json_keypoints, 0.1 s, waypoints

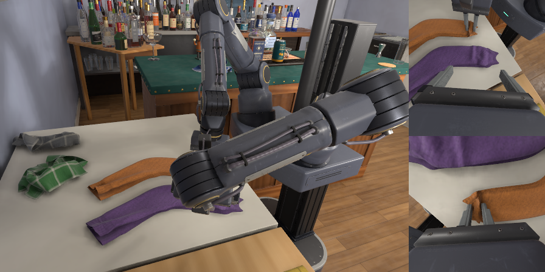R 380 66 796, 5 -3 -100, 85 -52 6, 21. L 472 265 879, -38 -55 -74, -83 56 0, 110. Base. Camera 685 681 1301, -37 -79 -49, -91 40 4
{"right": {"points": [374.3, 69.0, 915.5, 362.6, 76.4, 794.5, 397.8, 54.7, 796.9]}, "left": {"points": [517.2, 331.8, 968.2, 418.2, 301.7, 879.2, 526.0, 229.0, 878.8]}, "base": [0.0, 0.0, 0.000]}

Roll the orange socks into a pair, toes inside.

{"right": {"points": [379.1, 67.3, 913.6, 368.4, 73.6, 792.8, 399.3, 54.3, 794.6]}, "left": {"points": [517.0, 332.5, 968.7, 418.3, 302.0, 879.6, 526.1, 229.3, 879.8]}, "base": [-0.3, 0.1, 0.000]}
